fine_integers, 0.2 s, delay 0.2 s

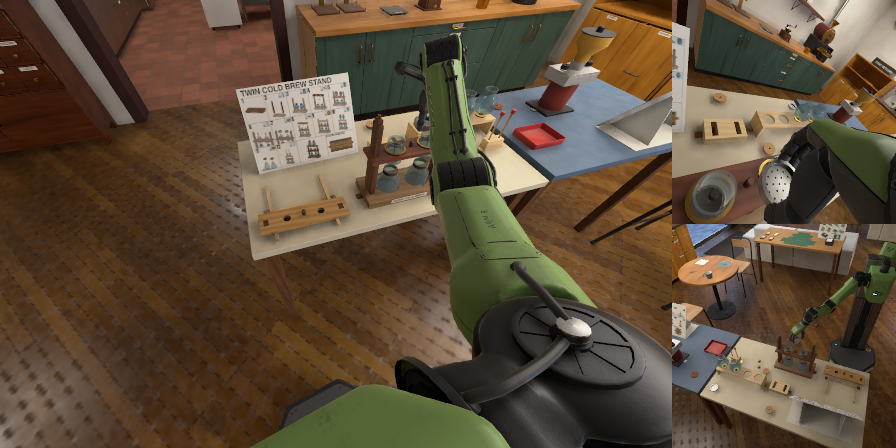R 637 -552 280, -1 0 -100, 58 -82 0, 51, tips 15 13 124, 24 79 125, 6 79 125, -10 43 56. Base. Head -25 52. Camera 118 -32 685, 56 -26 -79, -42 -91 0
63657,-55243,27990,-29933,-9477,75,5095,1526,1315,12430,2363,7891,12534,594,7929,12488,-994,4284,5584,0,0,0,-4370,9086

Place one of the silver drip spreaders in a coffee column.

67043,-50359,24923,-29219,-11500,90,3610,1558,2686,12244,2287,7190,12453,596,7277,12333,-991,4245,5617,1,0,3,-4367,9086
